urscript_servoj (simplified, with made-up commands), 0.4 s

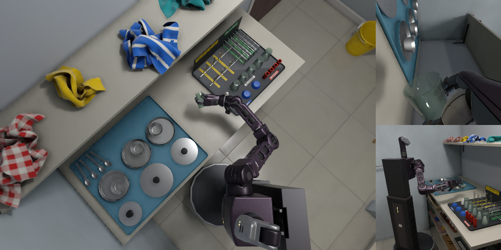R joints -50 26 71 101 -64 43 72, 207 -585 127, 58 -55 -60, 81 42 41, 41, tips 13 11 105, 20 65 105, 6 65 105, -8 34 48, -18 34 44. Torso joints 714. Base. Camera 281 -178 1290, 0 -21 -98, -100 0 0
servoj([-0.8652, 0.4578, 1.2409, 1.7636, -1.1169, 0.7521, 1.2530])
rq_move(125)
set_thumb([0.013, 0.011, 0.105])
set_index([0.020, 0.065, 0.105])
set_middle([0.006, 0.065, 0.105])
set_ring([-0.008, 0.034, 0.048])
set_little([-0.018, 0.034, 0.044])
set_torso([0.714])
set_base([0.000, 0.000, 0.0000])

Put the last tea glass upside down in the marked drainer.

servoj([-0.9058, 0.4843, 1.4346, 1.5151, -1.0676, 0.9927, 0.8566])
rq_move(171)
set_thumb([0.013, 0.024, 0.102])
set_index([0.020, 0.059, 0.104])
set_middle([0.005, 0.059, 0.104])
set_base([0.000, 0.000, 0.0001])
